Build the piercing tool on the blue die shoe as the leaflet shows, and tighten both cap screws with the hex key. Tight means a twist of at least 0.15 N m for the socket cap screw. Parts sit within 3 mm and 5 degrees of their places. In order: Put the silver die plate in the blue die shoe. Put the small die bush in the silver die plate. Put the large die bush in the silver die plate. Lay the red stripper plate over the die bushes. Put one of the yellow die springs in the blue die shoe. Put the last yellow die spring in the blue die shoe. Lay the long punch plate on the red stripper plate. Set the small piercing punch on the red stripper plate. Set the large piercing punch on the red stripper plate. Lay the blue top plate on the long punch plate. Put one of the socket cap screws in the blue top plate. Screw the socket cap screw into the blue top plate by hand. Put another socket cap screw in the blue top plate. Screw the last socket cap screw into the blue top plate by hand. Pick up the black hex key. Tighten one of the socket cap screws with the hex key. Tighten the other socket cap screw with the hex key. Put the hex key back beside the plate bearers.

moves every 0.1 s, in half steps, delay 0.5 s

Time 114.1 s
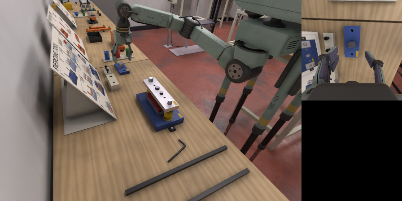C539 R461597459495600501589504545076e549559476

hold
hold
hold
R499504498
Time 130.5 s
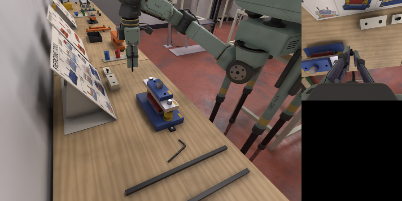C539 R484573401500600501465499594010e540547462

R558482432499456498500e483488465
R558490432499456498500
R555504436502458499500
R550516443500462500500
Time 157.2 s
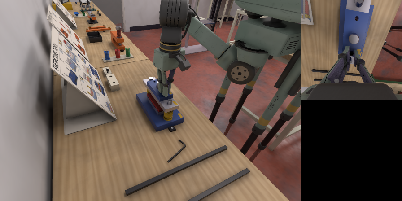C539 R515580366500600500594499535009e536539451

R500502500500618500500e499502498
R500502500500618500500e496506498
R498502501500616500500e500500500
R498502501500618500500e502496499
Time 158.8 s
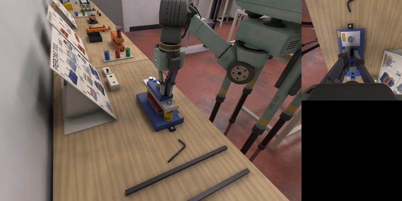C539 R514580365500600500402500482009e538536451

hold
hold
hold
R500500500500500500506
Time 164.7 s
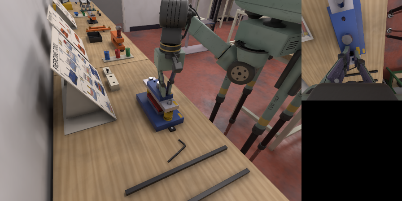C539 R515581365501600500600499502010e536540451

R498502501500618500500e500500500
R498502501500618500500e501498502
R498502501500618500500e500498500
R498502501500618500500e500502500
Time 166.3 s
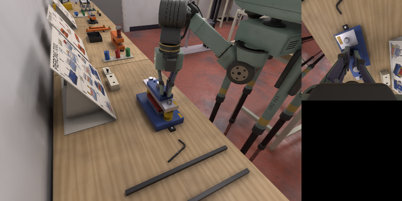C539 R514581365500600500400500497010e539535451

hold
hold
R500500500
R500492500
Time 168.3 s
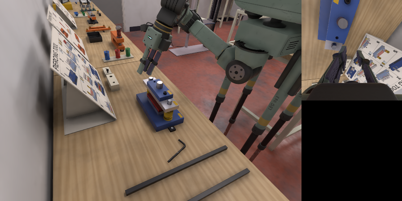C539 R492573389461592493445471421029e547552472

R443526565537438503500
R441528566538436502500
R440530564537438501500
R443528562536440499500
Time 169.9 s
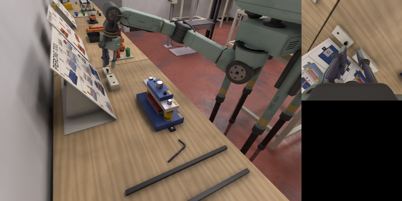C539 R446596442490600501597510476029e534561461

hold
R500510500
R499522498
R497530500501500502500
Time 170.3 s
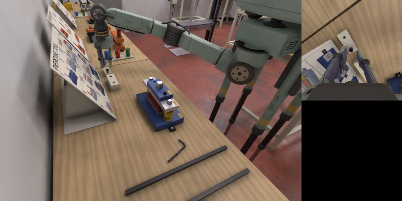C539 R443598445501600499600499490029e529560454

R497528500
R500518500
hold
hold
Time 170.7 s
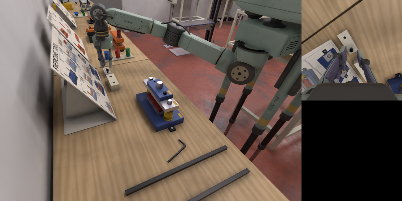C539 R443599445500600500600500490029e530562455

R500500500500500500471
R500500500
hold
hold
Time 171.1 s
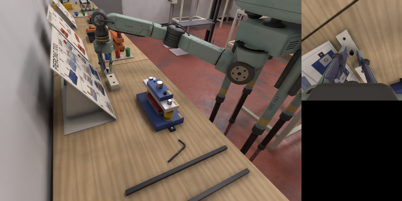C539 R442604445500600501600500490029e530564457

hold
hold
hold
hold
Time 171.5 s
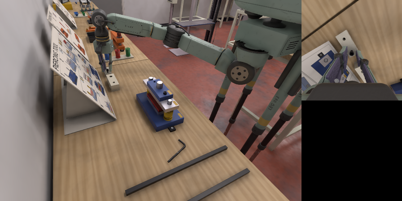C539 R443604445500600501600500490016e530564457

hold
hold
R500494500
R500486500
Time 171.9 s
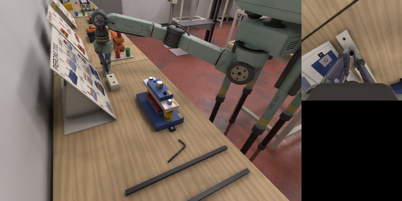C539 R443604445500600501600500490009e530563457

R500474500
R502464499500498500500
R507458493500492500500
R516456484500482500500
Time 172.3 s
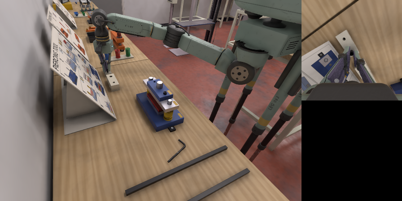C539 R443603445500600501600500490009e530563456

R529460472502466499500
R542466463500452497500e526476523
R551472454499440498500e528478529
R556476448499432498500e534474530
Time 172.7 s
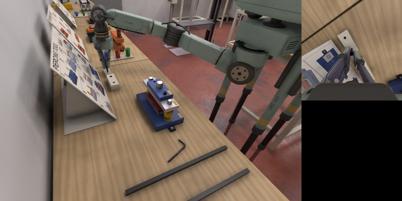C539 R443597445499600500600501493008e530560455

R560478443499430498500e530472525
R560478443500430497500e525476519
R562476442500428497500
R560476443498428497500
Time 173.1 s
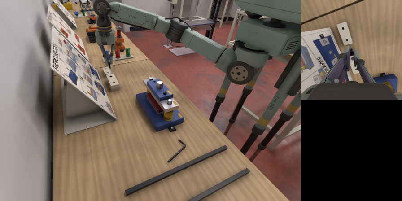C539 R451589437499600501597500524008e534555459

R561478445498428497500
R560478446499428498500
R560478443500428497500e516474501
R562478442500428497500e513470498
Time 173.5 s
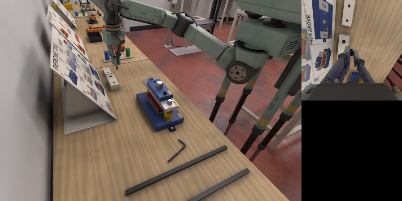C539 R463584426499600501573500568008e540551464

R560476443500428497500e506484498
R560476443499428498500e498498497
R558478444498430497500
R560478443499430498500
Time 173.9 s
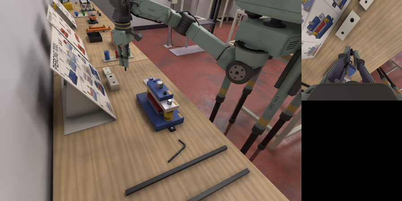C539 R475580414499600501530500595008e543549466

R560478443499428498500
R558480444500430497500
R553484450500436497500
R548490454499442498500
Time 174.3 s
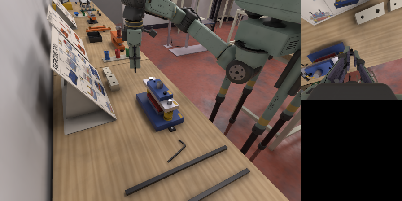C539 R488575403500600500480500598008e544546465

R536502467499458498500
R525510477499470498500
R512514489499486498500e497506500
R504512495500494500500
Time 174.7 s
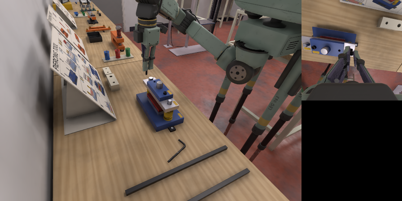C539 R500571391500600500435500576008e540548462

R502508499
hold
hold
hold
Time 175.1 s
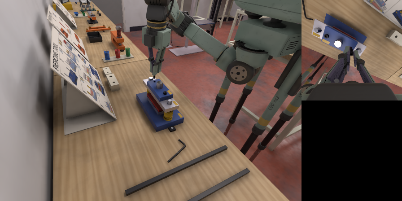C539 R505572386501600500419501559008e538550461

R498500501
R498502501
R498506501
R499510498500502500500e508490504
R499510498e512484506
R500510500e513486508
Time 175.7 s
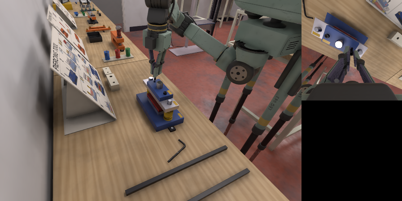C539 R505573386501600500419500559008e538550461

R500510500e510492507
R500512500e506496505
R500510500
R500510500
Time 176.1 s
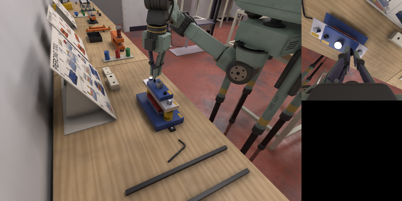C539 R505575386501600500420500559008e539548461

R500510500
R500510500
R500510500
R500508500
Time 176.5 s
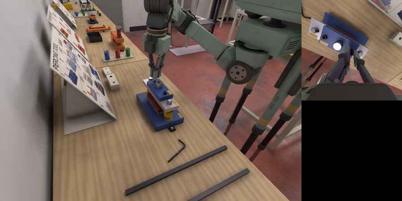C539 R505577386501600500419500559008e540547462

hold
R500500500
hold
hold
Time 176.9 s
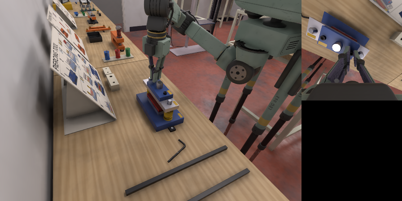C539 R505579386501600500420500559008e540549463

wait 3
R500500500500544500509
R501500502500590500500
R501500502500614500500e534446503
R501500502500614500500
R501500502500614500500e519472499
R500500500502616499500e503494498
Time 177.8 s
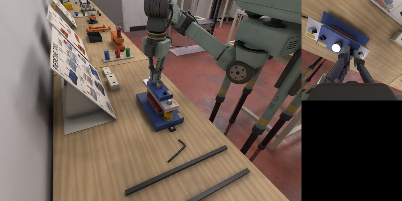C539 R505579386501600500426501568008e541548463

R500500500502614499500e499500498
R500500500500614500500e500500500
R500500500500614500500e500502503
R500500500500614500500e500500500
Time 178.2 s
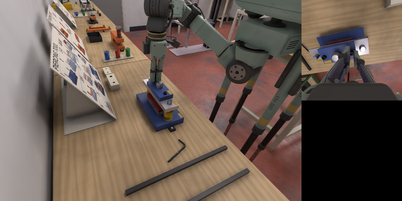C539 R505579386500600500499500600009e547539464

R500500500501616502500e500502500
R500500500501616502500e499502498
R500500500500614500500e499500498
R500500500500616500500e499498498
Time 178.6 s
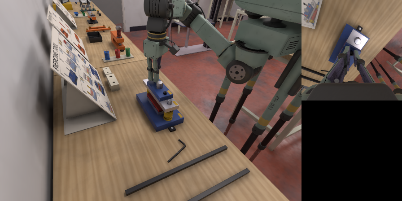C539 R506579386501600500572499569009e546539463

R498500501500614500500e499500498
R498500501502614499500e499500498
R498500501502616499500e499500498
R498500501502616499500e499498498
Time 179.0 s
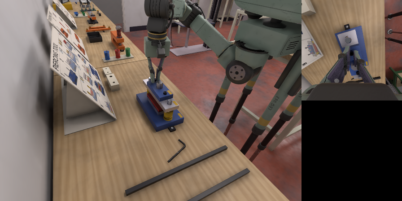C539 R506579385501600500600499494009e546539463

R498500501501614502500e500498500
R498500501501614502500e500500500
R498502501500614500500e499502498
R498502501502614499500e499500498
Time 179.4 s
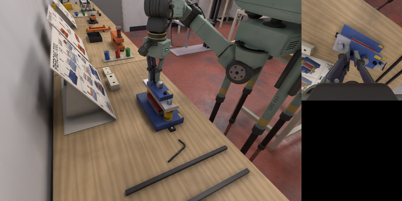C539 R506579385501600500563499422009e546539463

R498502501502616499500e499500498
R500502503500614500500e500500500
R500502503500616500500e506494501
R500502503502614499500e500498500
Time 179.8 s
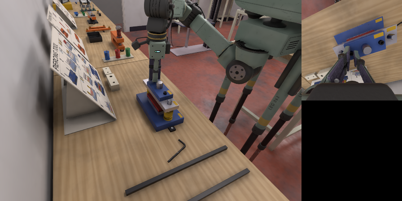C539 R505579385501600500487500401009e546539463

R500502503502616499500e503494498
R500502503502610499500e500498500
R500502503500568500500
R500502500500528500500
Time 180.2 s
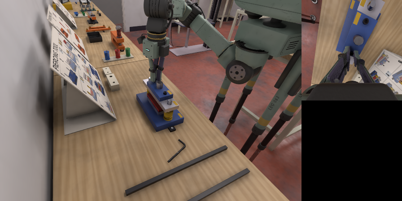C539 R505579385501600500419500442009e546538463

hold
hold
R500502500500500500510
R500502500501492502506
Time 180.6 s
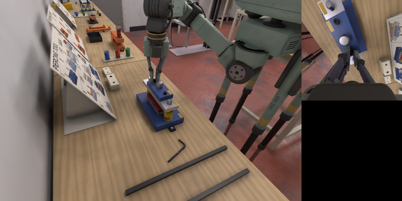C539 R505579385501600500400501508009e547538463

R500502500503454500500e483526500
R502504499502410499500
R499502498499386498500
R500500500500386500500e480532499
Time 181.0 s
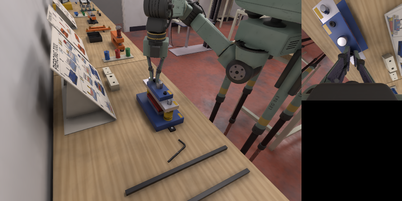C539 R505579385501600500401501511009e547538463

R502500499500386500500e489518498
R502500499500388500500e499500498
R500500500500384500500e497504500
R500498500500382500500e500498500
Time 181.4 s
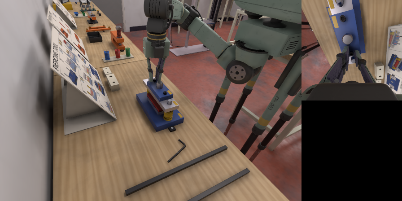C539 R505580385501600500408501460015e542545463

R502500499500386500500e500498500
R502500499500386500500e500500500
R501500502500386500500e501500502
R501500502500384500500e498506501
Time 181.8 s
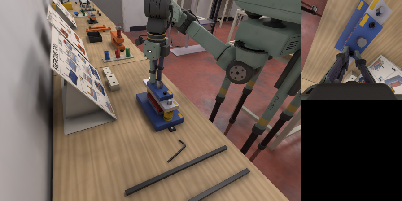C539 R505580385501600500467500406015e541547463

R501500502500384500500e500502500
R500500500500386500500e503498500
R500500500500386500500e498504501
R500500500500384500500e501498502
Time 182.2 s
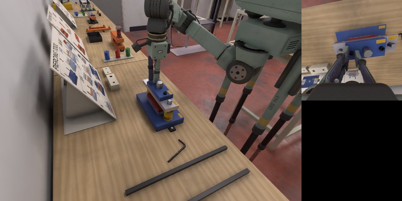C539 R505580385501600500546500411015e541547463

R500500500500384500500e506490501
R501500502500384500500e503498500
R501500502500384500500e503496500
R498500501500384500500e497504500
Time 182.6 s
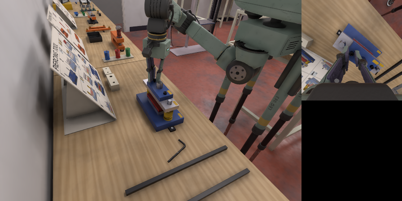C539 R506580386500600500596500473015e541548463

R498500501500384500500e499500498
R500500500500384500500e499500498
R500500500500384500500e498500497
R500500500500386500500e499500498
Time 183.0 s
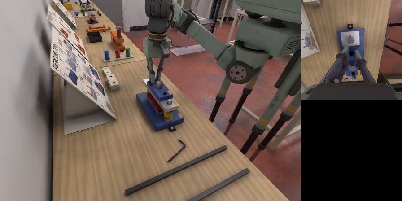C539 R506580386500600500585500553015e541547464

R498502501500386500500e496504498
R498500501500386500500e499500498
R499500498500384500500
R499500498500392500492e480532492
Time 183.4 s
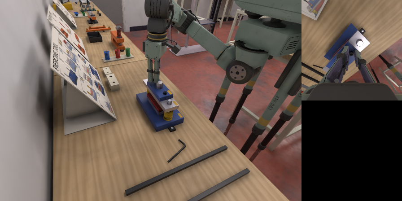C539 R506580386500600500519500598015e541547464

R499500498500430500500
R500500500500472500500
hold
hold
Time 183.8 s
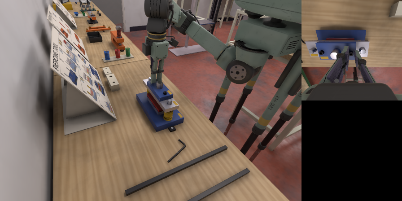C539 R505580386500600500442500581015e540549463

hold
R500500500501508502496
R500500500503546500500
R501500502500588500500
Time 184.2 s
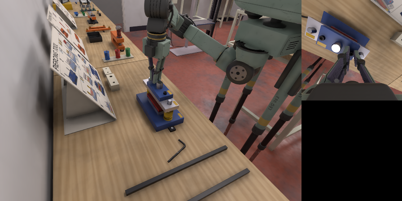C539 R505580386501600500419501559010e538553463

R501500502500612500500e532450507
R501500502500618500500
R500500500500616500504
R500500500500616500500e520468501
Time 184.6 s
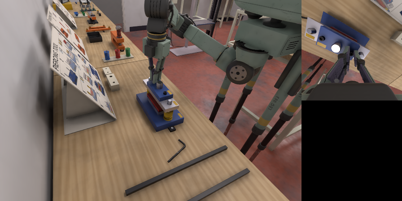C539 R505580386500600500427500569010e539551463

R500500500500620500500e506488498
R500500500500618500500e504494499
R500500500500618500500e500500500
R500500500500618500500e496506501
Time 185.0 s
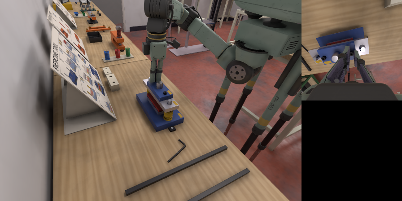C539 R505580386501600500499500600010e545541464

R500500500500616500500e499498498
R500500500500618500500e500498497
R500500500500618500500e497504500
R499500498500618500500e500498497
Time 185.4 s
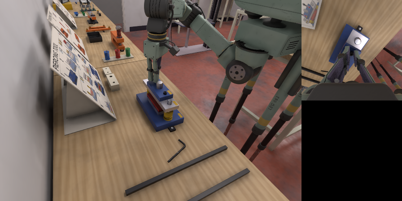C539 R506580386501600500574500567010e546539464

R499500498500616500500e500496497
R498500501500618500500e496502498
R498502501500618500500e499498498
R498502501500618500500e499498498
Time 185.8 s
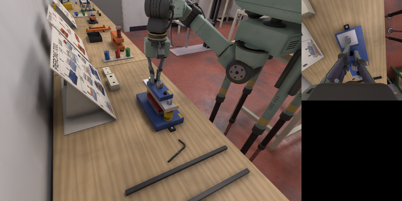C539 R506580385500600500600500490010e546540464

R498502501500618500500e496504498
R498502501500616500500e500498497
R498502501500616500500e500498497
R498502501500618500500e497504500
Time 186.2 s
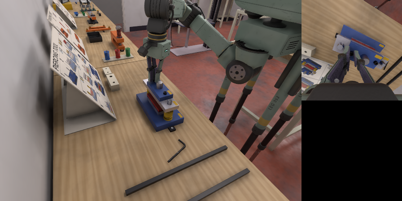C539 R506580385500600500561500420010e546539463

R498502501500618500500e502498499
R498502501500618500500e500500500
R500502503500618500500e497504500
R500502503500616500500e502496499
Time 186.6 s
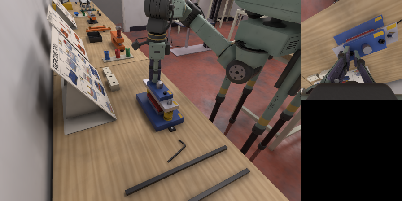C539 R505580385500600500481500402010e546539463

R500502503500616500500e506490498
R500502503500608500500e507490500
R500502503500572500500
R501502502500528500500
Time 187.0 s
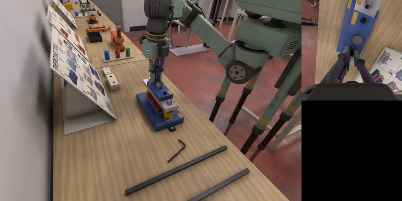C539 R505580385500600500414500449010e546539463

hold
hold
R500500500502500499510
R500500500502492499505
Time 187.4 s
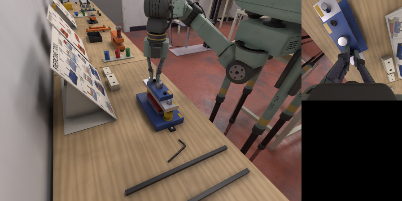C539 R505580385500600500401500516010e547537463

R500500500500452500500
R500502500500410500500
R499502498500386500500e464558501
R500500497500384500500
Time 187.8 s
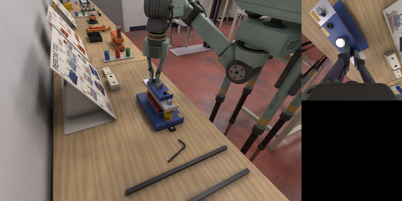C539 R505580385500600500402500519010e548537463

R500500497500382500500e483526497
R502500499500382500500e499500498
R503500500500384500500e500500500
R500500500500382500500e500498500
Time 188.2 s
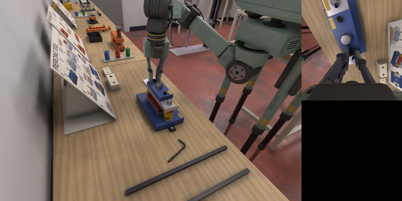C539 R505580386500600500405501468015e543544463

R500500500500382500500e497502500
R503500500500384500500e499500498
R503500500500384500500e500500500
R500500500500382500500e497506500
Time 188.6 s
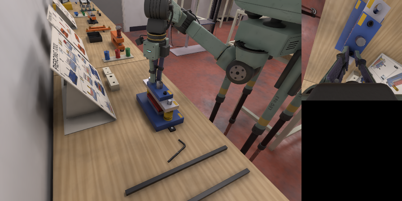C539 R505580385500600500460500408015e541547463

R500500500500382500500e502496499
R500500500500384500500e506492501
R501500502500382500500e503496500
R501500502500386500500e501500502
